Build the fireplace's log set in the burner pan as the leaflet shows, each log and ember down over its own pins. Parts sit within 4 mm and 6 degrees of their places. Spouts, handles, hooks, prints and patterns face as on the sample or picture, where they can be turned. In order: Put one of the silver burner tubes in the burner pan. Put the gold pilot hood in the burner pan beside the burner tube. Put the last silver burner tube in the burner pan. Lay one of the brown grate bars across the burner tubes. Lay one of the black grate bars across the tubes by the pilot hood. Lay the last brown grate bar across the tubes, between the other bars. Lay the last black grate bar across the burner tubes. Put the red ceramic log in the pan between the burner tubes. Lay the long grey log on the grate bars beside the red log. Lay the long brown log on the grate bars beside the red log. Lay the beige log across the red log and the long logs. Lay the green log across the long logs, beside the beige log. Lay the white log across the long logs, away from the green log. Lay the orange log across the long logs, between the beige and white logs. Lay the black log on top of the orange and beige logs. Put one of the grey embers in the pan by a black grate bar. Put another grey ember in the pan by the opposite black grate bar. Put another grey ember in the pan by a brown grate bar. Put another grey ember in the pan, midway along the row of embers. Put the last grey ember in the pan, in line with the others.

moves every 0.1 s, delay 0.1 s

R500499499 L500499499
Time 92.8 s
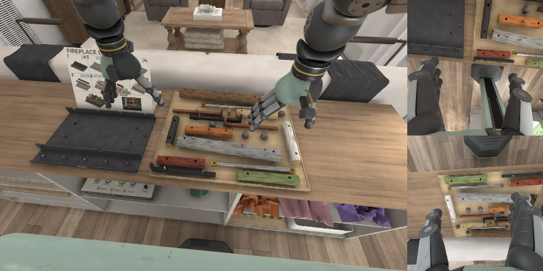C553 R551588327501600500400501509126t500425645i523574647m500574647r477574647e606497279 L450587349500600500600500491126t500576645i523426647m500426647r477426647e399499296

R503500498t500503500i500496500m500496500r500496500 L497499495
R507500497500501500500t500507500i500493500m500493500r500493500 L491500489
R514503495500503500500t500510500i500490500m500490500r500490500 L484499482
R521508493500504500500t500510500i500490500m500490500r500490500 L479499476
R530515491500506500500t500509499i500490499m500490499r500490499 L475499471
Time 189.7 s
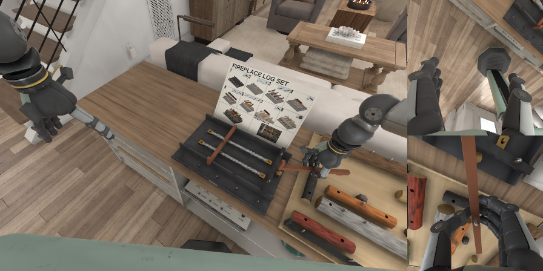C553 R596654329500600500494500600010t500486644i523513647m500513646r477513646e636557270 L421588319500600500600500492126t500576645i523426647m500426647r477426647e369511267

R447497522501472500500e474492543
R448496522501472500500e471491542
R449496522501472500500e467495542
R449498522501473501500e465499539
R450502522500473501500e463502535
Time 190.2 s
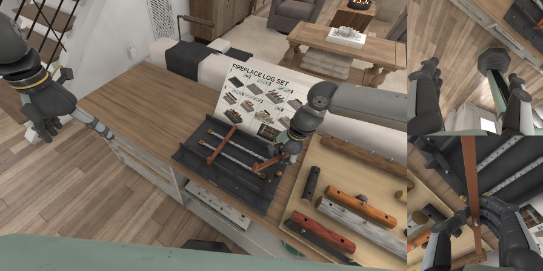C553 R568654342499600501445499583010t500486644i523513647m500513646r477513646e620555292 L422588319500600500600500492126t500576645i523426647m500426647r477426647e369511267

R453506521500475501500e460504534
R456512518501477501500e461506530
R463516515501480500500
R476516510501486500500
R485514506501491501500
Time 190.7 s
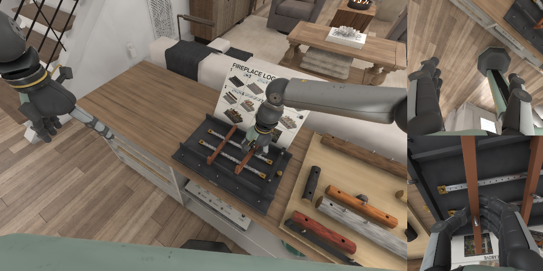C553 R549662350499600501419498558010t500486644i523513647m500513646r477513646e602558306 L422587319500600500600500492126t500576645i523426647m500426647r477426647e370511267

R495511502
R498507500
hold
hold
hold
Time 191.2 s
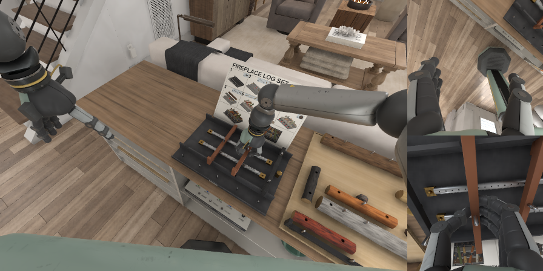C553 R547665351498600501418498557010t500486644i523513647m500513646r477513646e599560307 L422587319500600500600500492126t500576645i523426647m500426647r477426647e369511267

Rt500527485i500482492m500483493
hold
R503498498
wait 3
R500499499
R500500499500499501500
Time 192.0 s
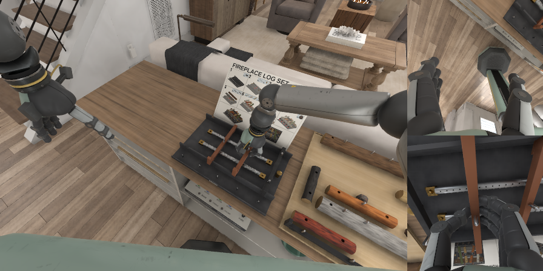C553 R548665351498600501418498557010t500486644i523513647m500513646r477513646e600561307 L422587319500600500600500492126t500576645i523426647m500426647r477426647e369511267

R501502499501499502500
R502503499502500502500
R501505498501500502500
R500506498
R500507499
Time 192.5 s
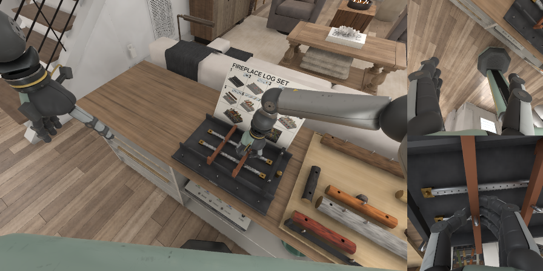C553 R548669351495600502418495556010t500486644i523513647m500513646r477513646e601563306 L421587319500600500600500492126t500576645i523426647m500426647r477426647e369511267

R500506499
R500504499
R501502499
hold
hold
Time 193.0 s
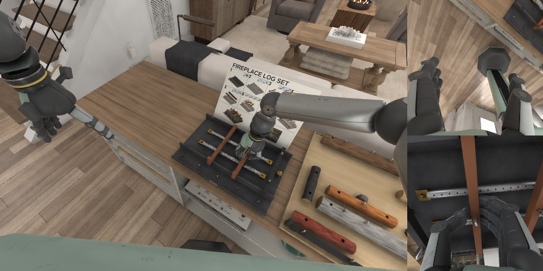C553 R548671351495600502417495556010t500486644i523513647m500513646r477513646e601564306 L422587319500600500600500492126t500576645i523426647m500426647r477426647e369511267

hold
R500500499t500521490i500486494m500487494r500488495
Rt500507497i500495498m500495498r500496498
Rt500499500i500501500m500501500r500501500
hold
Ri500501500m500501500r500501500
Rt500499500i500501500m500501500
Rt500497500i500503500m500503500r500503500
Rt500494500i500507500m500506500r500506500
Ri500505500m500505500r500505500
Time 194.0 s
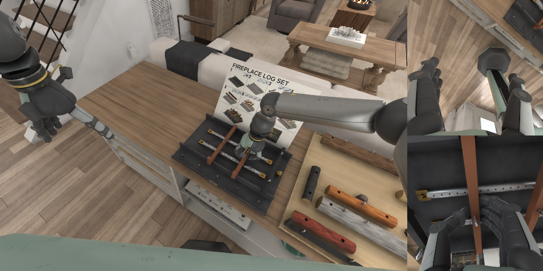C553 R548672351495600502418495556019t500481644i523518647m500518647r477518646e601565306 L422587319500600500600500492126t500576645i523426647m500426647r477426647e370511267

Rm500503500r500503500
R501498499t500499501
R501494499
R500488500
R500478499
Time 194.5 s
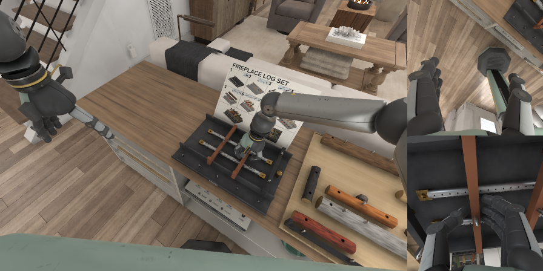C553 R548670351495600502418494556025t500478645i523521647m500520647r477520647e601563306 L422587319500600500600500492126t500576645i523426647m500426647r477426647e369511267

R502471497e504482500
R507467494
R514470488500499500500
R525480480500497500500
R535488474500497500500
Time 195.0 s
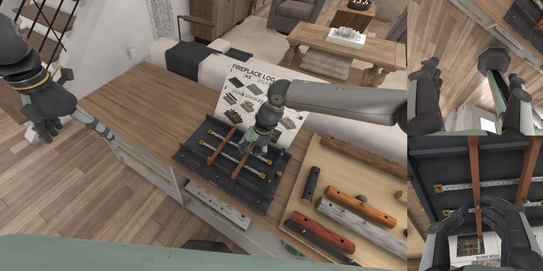C553 R552656347495600503417494555025t500478645i523521647m500520647r477520647e611556301 L422588319500600500600500492126t500576645i523426647m500426647r477426647e370511267

R541496469500497500500
R544500466500496500500
R545501465500496500500e535496463
R545501465499496500500
R545500465499496500500
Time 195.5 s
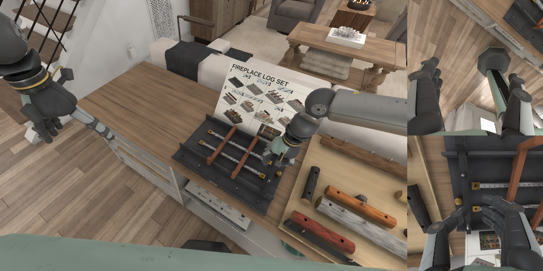C553 R577655329495600502413494549025t500478645i523521647m500520647r477520647e630553281 L421588319500600500600500492126t500576645i523426647m500426647r477426647e369511267

R544500465500496499500
R544500464500495499500
R543499464500492499500
R541498462500486499500
R538498459499480499500
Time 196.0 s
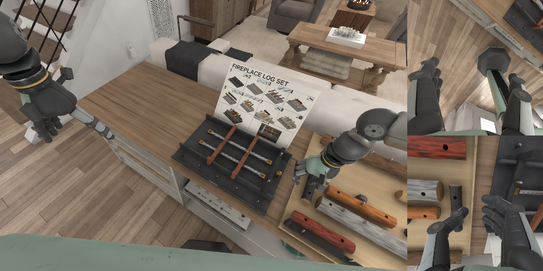C553 R598655312495600502408495538025t500478645i523521647m500520647r477520647e643554253 L421588319500600500600500492126t500576645i523426647m500426647r477426647e369511268

R535498457499474499500
R533498455500469498500
R532498453500466498500
R531499453500466498500
R532501454500465498500e494504444
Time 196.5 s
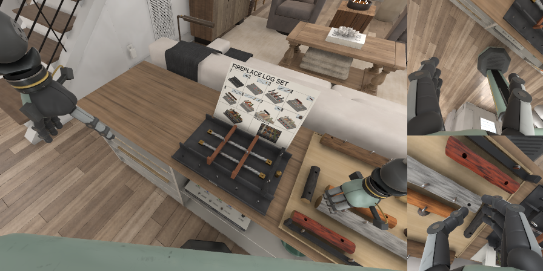C553 R619654285497600499402497480025t500478645i523521647m500520647r477520647e646554223 L421588319500600500600500492126t500576645i523426647m500426647r477426647e369511268

R532503454501465498500
R531505454501465498500e488496449
R531506455500467498500e486492454
R527506462501471498500e486493463
R522507469501476498500e488493470
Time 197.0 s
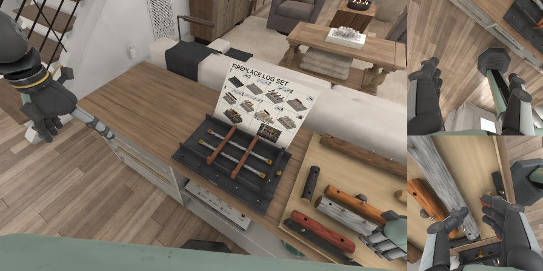C553 R635657262500600500431500427025t500478645i523521647m500520647r477520647e639553196 L421588320500600500600500492126t500576645i523426647m500426647r477426647e369511268

R514507479500484499500e493496483
R507505489500491499500
R502503496
R500500498500499500500
hold
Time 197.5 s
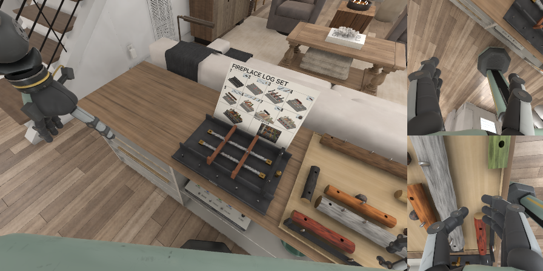C553 R640660256501600500444501417025t500478645i523521647m500520647r477520647e636552191 L421588320500600500600500492126t500576645i523426647m500426647r477426647e369511268

hold
hold
hold
R499500500
R498500500
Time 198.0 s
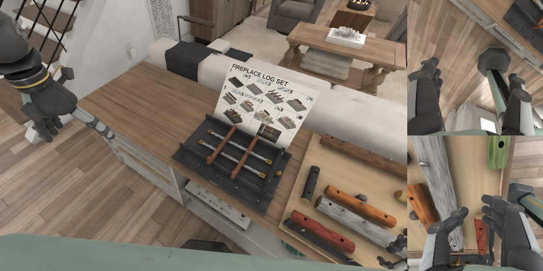C553 R639659256501600500444501417025t500478645i523521647m500520647r477520647e636552192 L421588320500600500600500492126t500576645i523426647m500426647r477426647e369511268

hold
hold
hold
B501504500
B503514500
B505529501
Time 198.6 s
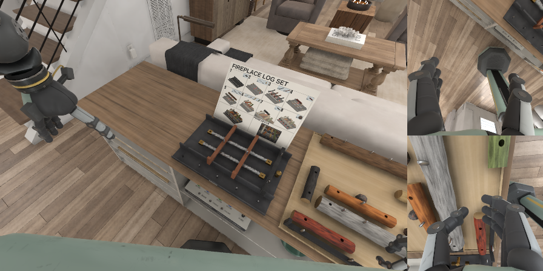C553 R638660257500600501444501417025t500478645i523521647m500520647r477520647e635552192 L421587320499600500600501492126t500576645i523426647m500426647r477426647e368511269

B507543501
B509552501
B510556502
B509554502
B508546501
